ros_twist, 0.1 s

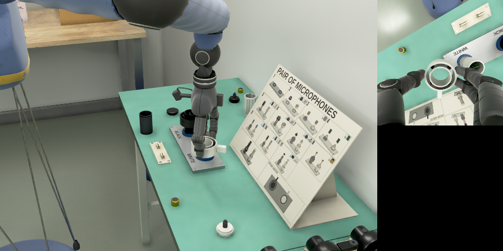R 583 -406 916, 0 1 -100, 59 81 1, 65, tips 0 -44 177, 15 42 178, -15 43 178. Base. Camera 137 -1417 1576, 32 82 -48, 93 -37 0

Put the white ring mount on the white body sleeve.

twist: {linear: {x: 0.090, y: 0.183, z: 0.081}, angular: {x: 0.01, y: -0.03, z: 0.88}}
gripper: {position: 0.050}
thumb: {thumb_x: 0.000, thumb_y: 0.000, thumb_z: 0.000}
index: {index_x: 0.000, index_y: 0.000, index_z: 0.000}
middle: {middle_x: 0.000, middle_y: 0.000, middle_z: 0.000}
cmd_vel: {linear: {x: 0.000, y: 0.000}, angular: {z: 0.00}}
